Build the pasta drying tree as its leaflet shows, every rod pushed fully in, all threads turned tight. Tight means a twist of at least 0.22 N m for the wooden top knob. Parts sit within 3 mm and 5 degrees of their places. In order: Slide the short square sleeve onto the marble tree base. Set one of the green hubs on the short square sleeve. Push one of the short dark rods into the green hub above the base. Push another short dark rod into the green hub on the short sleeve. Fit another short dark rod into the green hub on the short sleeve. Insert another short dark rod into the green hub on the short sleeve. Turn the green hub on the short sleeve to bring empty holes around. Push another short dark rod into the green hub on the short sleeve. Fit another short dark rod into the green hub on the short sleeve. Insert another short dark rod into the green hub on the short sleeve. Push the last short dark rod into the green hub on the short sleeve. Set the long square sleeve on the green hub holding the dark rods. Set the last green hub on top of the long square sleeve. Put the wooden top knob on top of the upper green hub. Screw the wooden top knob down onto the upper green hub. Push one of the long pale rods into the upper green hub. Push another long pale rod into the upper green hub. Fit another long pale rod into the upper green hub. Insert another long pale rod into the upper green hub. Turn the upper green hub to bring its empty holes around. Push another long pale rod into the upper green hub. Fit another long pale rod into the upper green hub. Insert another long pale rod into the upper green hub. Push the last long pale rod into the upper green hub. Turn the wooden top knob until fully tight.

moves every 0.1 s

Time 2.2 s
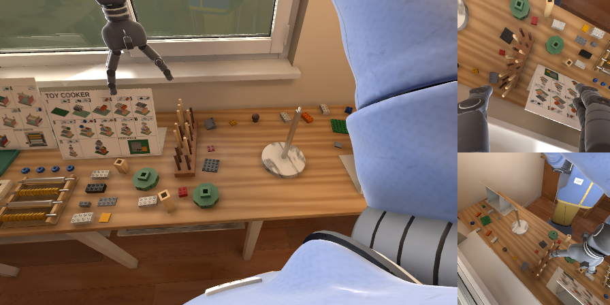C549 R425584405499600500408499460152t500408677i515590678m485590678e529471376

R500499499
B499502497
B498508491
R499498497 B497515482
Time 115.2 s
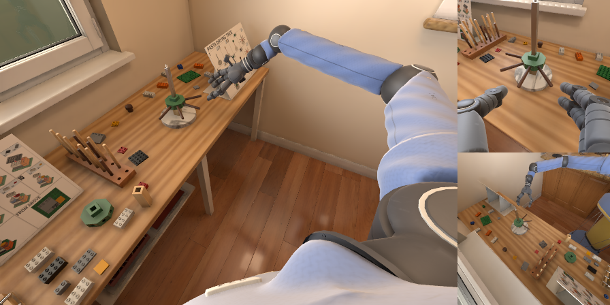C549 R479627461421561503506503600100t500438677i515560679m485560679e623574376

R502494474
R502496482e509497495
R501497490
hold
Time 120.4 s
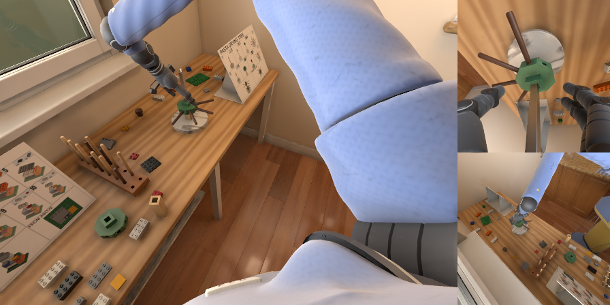C549 R446629448532588534427500569110t500433676i515566678m485566678e505498383

hold
R499499499
hold
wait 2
R499506498
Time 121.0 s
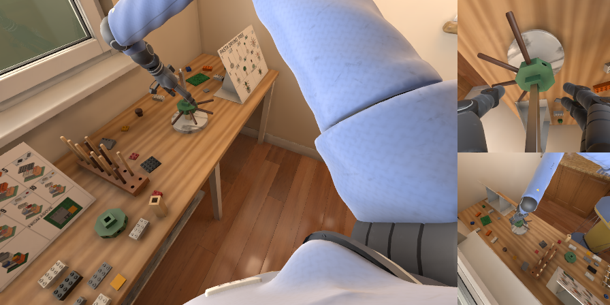C549 R446629448532588534427500569110t500433676i515566678m485566678e505498383

R499514499
R501521501
R503523503e494519505
R503520503e495516504
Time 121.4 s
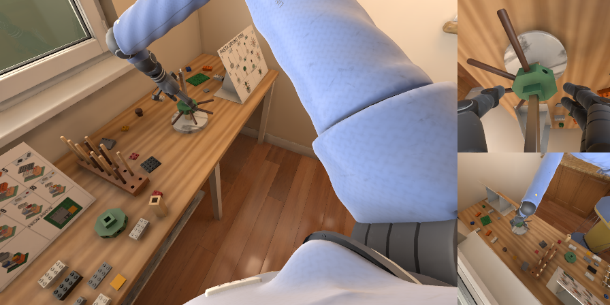C549 R447638449532588534427500569110t500433676i515566678m485566678e503503385

R502514501
R502508501
R502504500
hold
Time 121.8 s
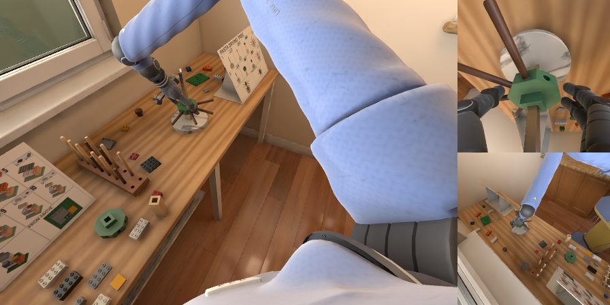C549 R447643450532588534427500569110t500433676i515566678m485566678e503507386

R500499499
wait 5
Rt500511500i500492500m500491500
Rt500515500i500488500m500488500
Ri500488500m500487500
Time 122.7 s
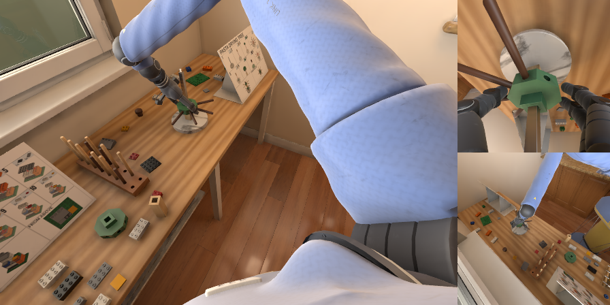C549 R448644450532588534427500569096t500441676i515560678m485559678e503507386

Rt500498500i500496500m500496500
Rt500500501i500498500m500497500
Rt500510500i500491500m500491500
Rt500522499i500485500m500485500
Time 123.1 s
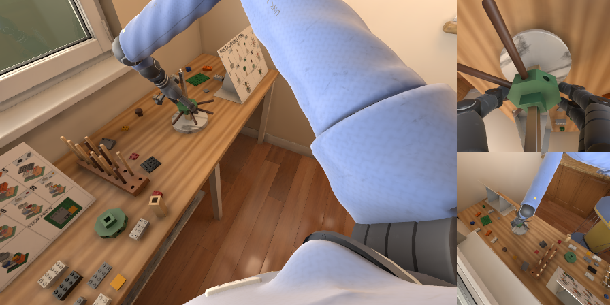C549 R448644450532588534427500569093t500440677i515556678m485556678e503507386

Rm500485499
Rt500525497i500481498m500480498
hold
Ri500480498
Rm500480498
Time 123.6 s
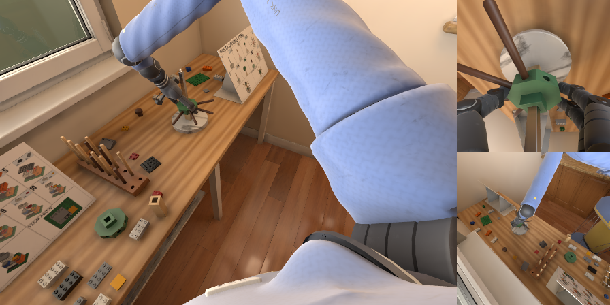C549 R448644450532588534427500569089t500443677i515554678m485554678e503507386

hold
R500499499500499500500
R500499498500496500500
R500499498500491500500
R501499498500487500500e518503507
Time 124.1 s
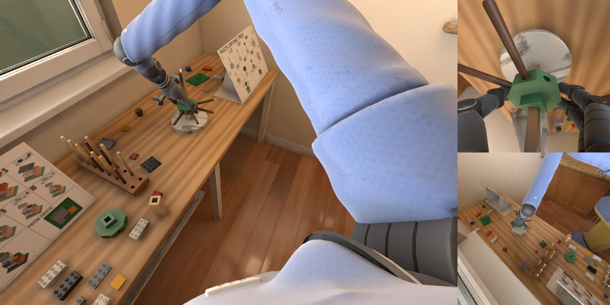C549 R448644450531588535424500565089t500443677i515554678m485554678e505506386

R501499498500483500500e529509512
R501499498500479500500e538514515
R501499495500475500500e544517516
R501499497500471500500e551516515
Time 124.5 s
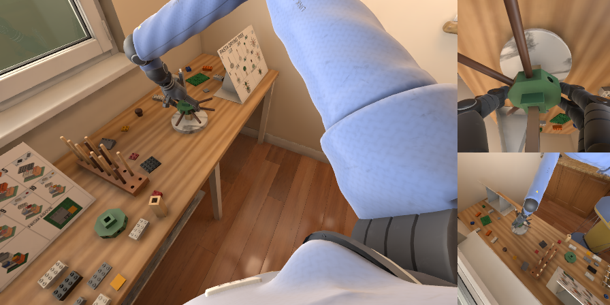C549 R448644450521588542411500545087t500445676i515554678m485555678e520510392

R502499498500468500500e554515513
R502500499500466500500e556516511
R502500499500466500500e557515508
R502499499500466500500
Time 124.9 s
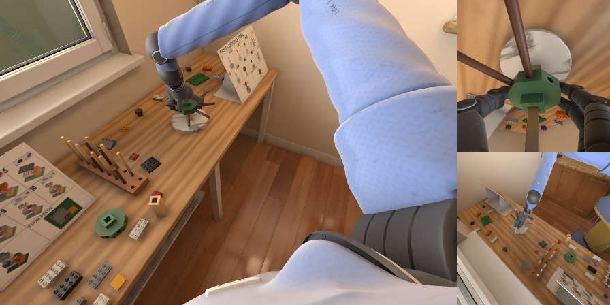C549 R448643450500588547400500499087t500445676i515553678m485555678e542515396

R502499500500465500500
R501500500500465500500
R501500500500465500500
R501500500500465500500e547519500
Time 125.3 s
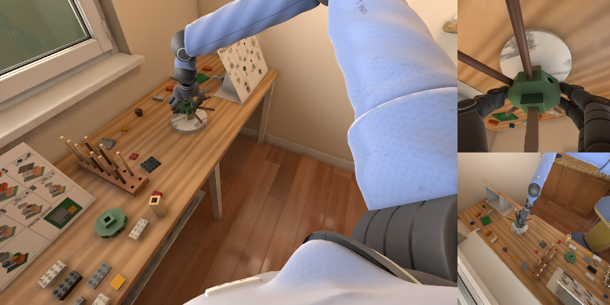C549 R448643451480588542410500456087t500444676i515553678m485555678e559516396

R501500500499465500500
R502500501499465500500i500482499m500478498
R501500501500465500500
R500500501500465501500
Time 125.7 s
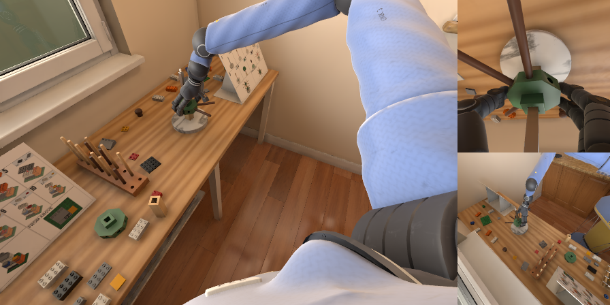C549 R449643451466589531433500426087t500444676i515553678m485555678e573520395

R499500501499465501500e509504499
R500500501500465500500
R499500501500465500500e501512502
R498500501499465500500
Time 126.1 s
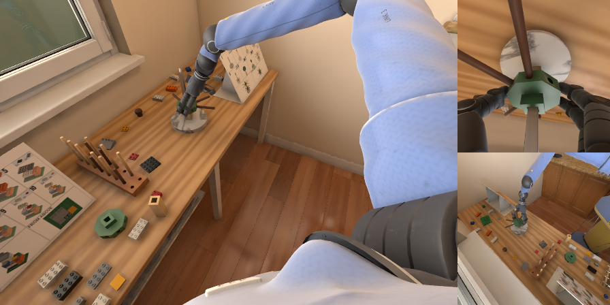C549 R449643452455588511478501403088t500444676i515553678m485555678e576522395

R499500501499466500500
R498499500500465500500e477505505
R497499500499465500500
R493499500499466501500e461503506
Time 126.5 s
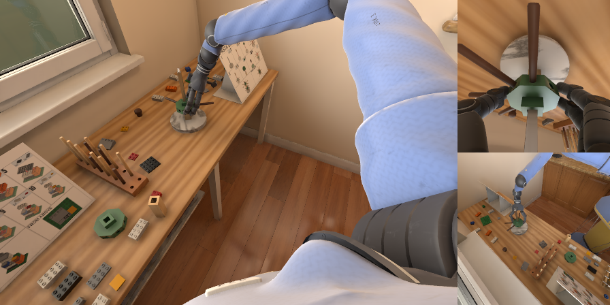C549 R449643453454588490523500403086t500444676i515551678m485553678e568523396

R493499498499467500500e456506506
R495498498499469499500t500521498i500490499e452505505
R497498498499472499500t500518499i500494499m500484498e451503503
R495498496499475500500t500516499i500502500m500485498e451504502
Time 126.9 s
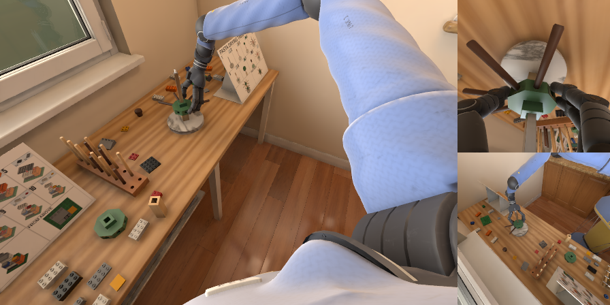C549 R449644453462588472560501420079t500445676i515540677m485553678e553524397

R496498496500478500500t500513500i500502500m500488499e452504500
R496498496500480499500t500510500i500503500m500490499e455506500
R496497495500484499500t500507500i500504500m500496500e459507499
R496498495499488499500t500503500i500505500m500501500e466505499
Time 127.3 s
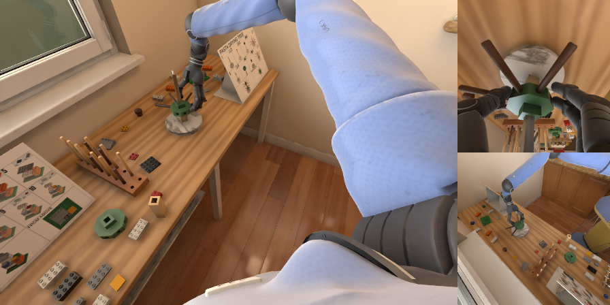C549 R448644453471588463579501439076t500446676i515543677m485546678e539525397

R497498495500491499500t500501500i500506500m500504500e471504498
R498498495500493500500t500499500i500506500
R498498495500495500500t500505500i500502500m500502500
Rt500507500
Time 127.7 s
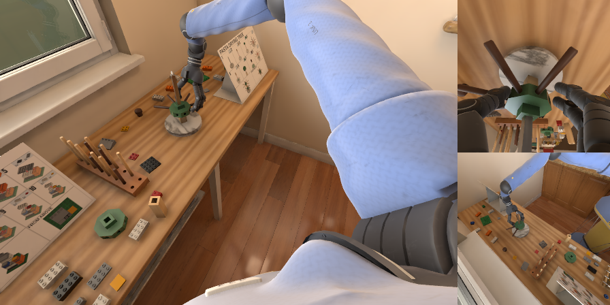C549 R448644453474588461584500446082t500445676i515549677m485549678e534525397

Rt500508500
Rt500509500
R500498498500500500500t500509500i500500501
Rt500509500
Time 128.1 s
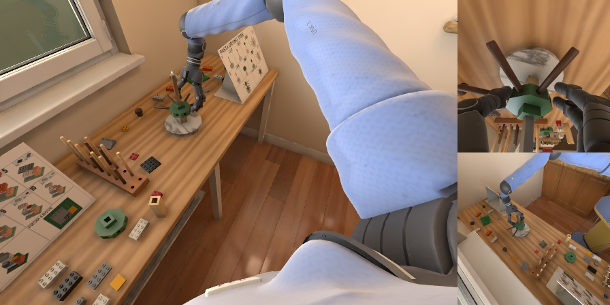C549 R448644453474588461584500446079t500448677i515549678m485549678e534525397

hold
Rt500507499
Rt500507499
hold
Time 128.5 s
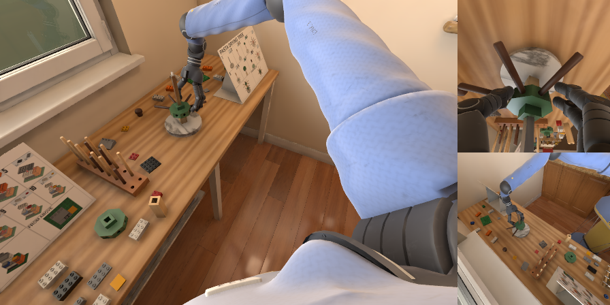C549 R448644453474588461584500446076t500451677i515549678m485549678e534525397

hold
hold
Rt500505500
R500498499t500501500i500503500m500503501
R502498501500501500500t500490500i500512499m500512500
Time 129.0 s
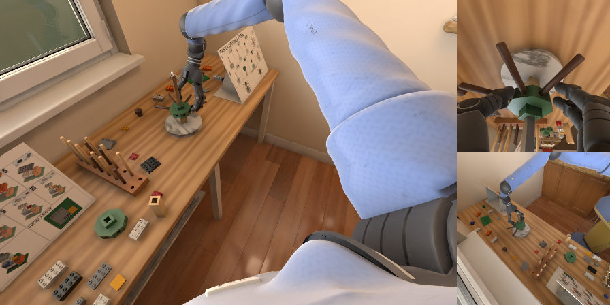C549 R448644453474588460584500446076t500452677i515550678m485551678e533525397

R504498503500502500500t500482500i500516500m500516500
R505498504500504500500t500481500
R504498503500506500500t500489500
R502498498501509499500
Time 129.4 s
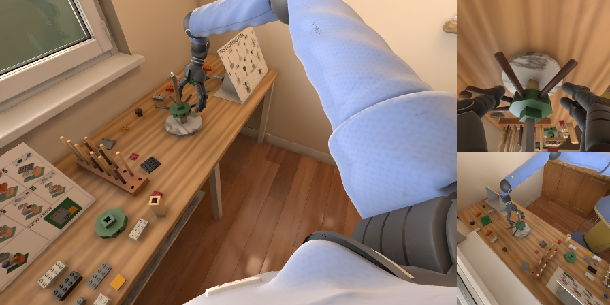C549 R450644455471588462580500440109t500433677i515565678m485565678e537526398

R500498493500511499500
R499498490500513500500
R498499490500514500500
R497498490500515501500
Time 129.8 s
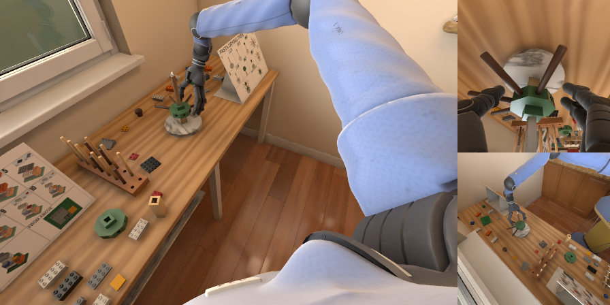C549 R449643452465588469566500425110t500433677i515565678m485565678e550528399

R495499489500516501500
R495499490500517500500
R493498491500517500500
R492498491500516500500
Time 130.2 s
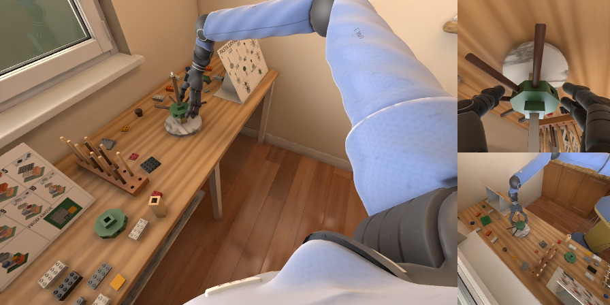C549 R446643449458588479545500411110t500433677i515565678m485565678e563533398

R492499492500516500500
R492498494500515501500
R493498494500514501500
R494499495500512500500
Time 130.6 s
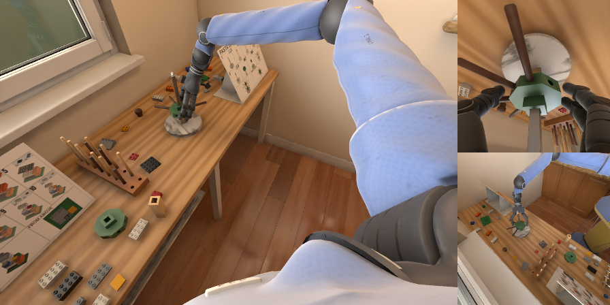C549 R443643446455588489524500403110t500433677i515565678m485565678e571538398

R494498496500509500500
R496498497500505500500
R498499497500503500500
hold
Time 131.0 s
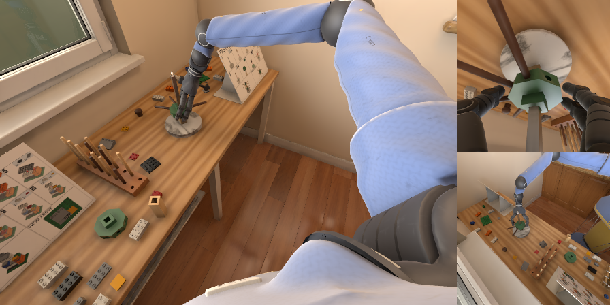C549 R442643446454588492516500401110t500433677i515565678m485565678e572539398

hold
hold
R500498497500502500500t500511500i500493500m500491500
R500497497501504500500t500515500i500489500m500488500
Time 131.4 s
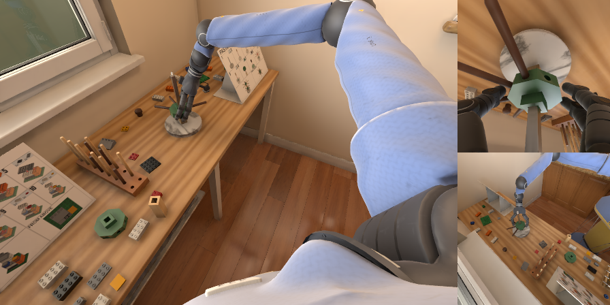C549 R442643446454588493514500401101t500438677i515562678m485561678e573539398

R500498497t500512500i500489500m500488500
Rt500501500i500489500m500495500
Rt500497500i500499500
Rt500508500i500493500m500492500
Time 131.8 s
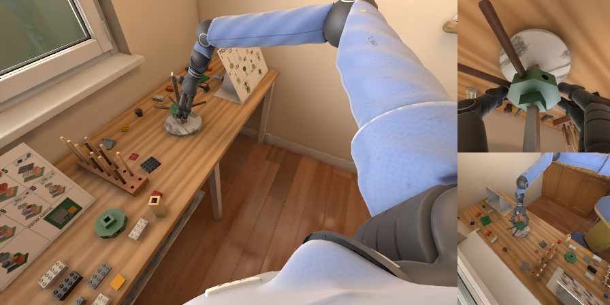C549 R442643445454588494513500401092t500440677i515555678m485554678e574540398

Rt500520499i500488499m500486499
Rt500522498i500485499m500485499
Rt500525497i500481498m500480498
Rt500525497i500480498
hold
Rm500480498
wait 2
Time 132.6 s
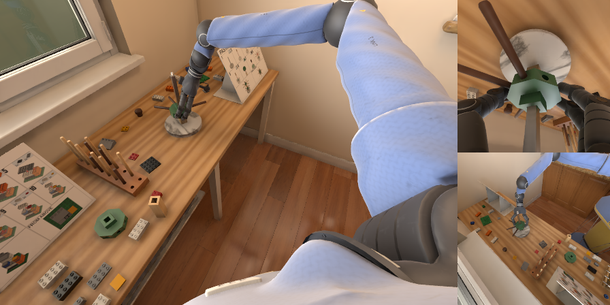C549 R442643445454588494513500401088t500443677i515554678m485553678e574540398

R499498499500497500500
R499498499500494500500
R499498500500491500500
R499498500499488500500
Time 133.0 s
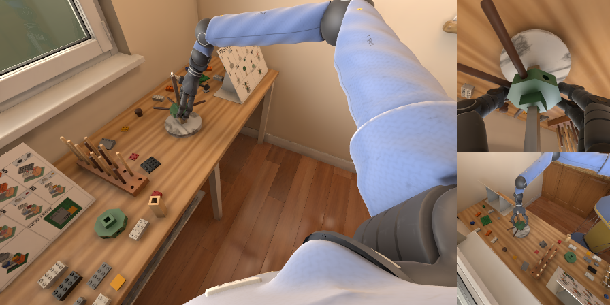C549 R442643446455588490523500403088t500443677i515554678m485553678e572539398

R499498500499485501500e480492502
R499498500500481500500
R500497501501479500500
R499497501500476500500
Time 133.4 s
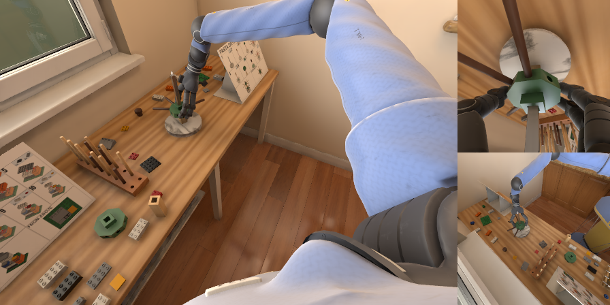C549 R442643446458588480543500410087t500444676i515553678m485554678e563534399

R498497501500476500500
R497497500500476500500t500522498m500477497
R498497499500478500500
R499497499501481500500
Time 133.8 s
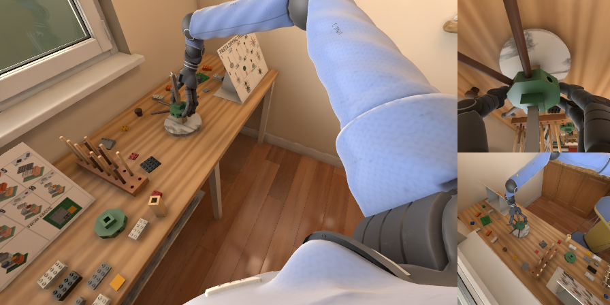C549 R441643446467588466571500429087t500444676i515553678m485554679e549529399

R499497499501484500500
R499497499500486500500
R499497499500489500500
R499497499500491500500
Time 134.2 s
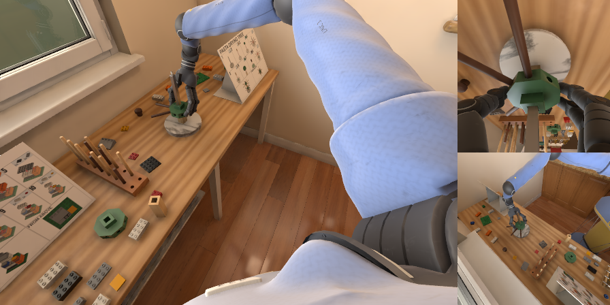C549 R441643446472588462581500441087t500444676i515553678m485554678e539526398

R500497499500493500500
R500497499500494500500
hold
hold
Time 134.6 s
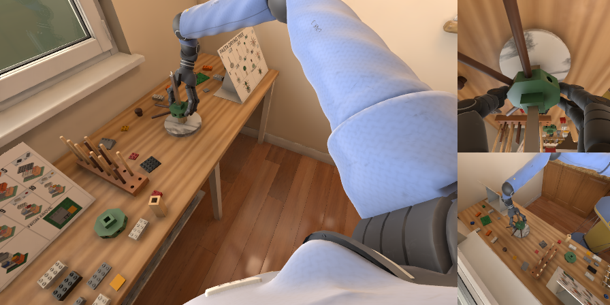C549 R441643446474588461583500445087t500444676i515553678m485554678e535525397

hold
hold
hold
hold
hold
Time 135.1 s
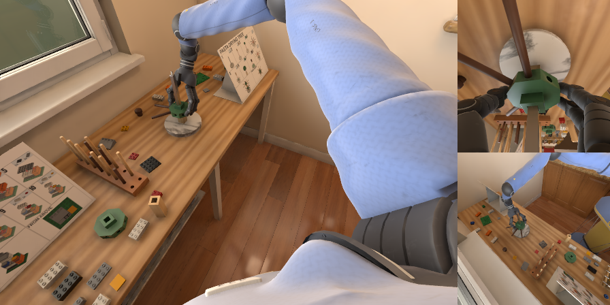C549 R441643446474588460584500446087t500444676i515553678m485554678e534525397

hold
hold
R501495498
hold
hold
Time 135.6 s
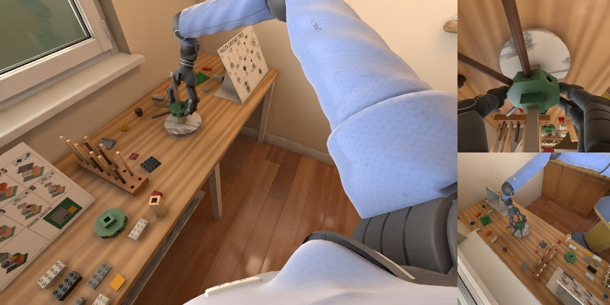C549 R441642446474588460584500446087t500444676i515552678m485554678e534524397

R500498499
hold
Rt500517499i500487499m500483498
Rt500506500i500496500m500494500
Rt500499500i500501500m500501500
Rt500498500i500502500m500502500
Rt500497500i500503500m500503500
Rt500496500i500504500m500504500
